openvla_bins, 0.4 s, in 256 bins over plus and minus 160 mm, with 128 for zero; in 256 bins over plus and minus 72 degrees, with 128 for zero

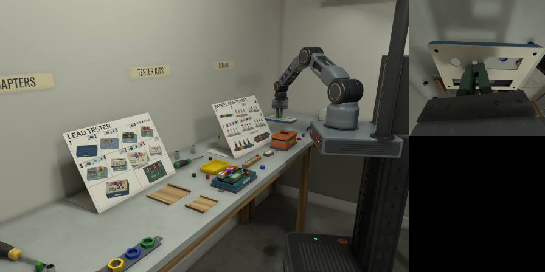R 486 -132 1959, 0 96 27, 91 11 -40, 11. Base. Camera 540, -1 -96 -28

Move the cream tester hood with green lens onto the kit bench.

108 159 163 128 126 127 0 128 128 128
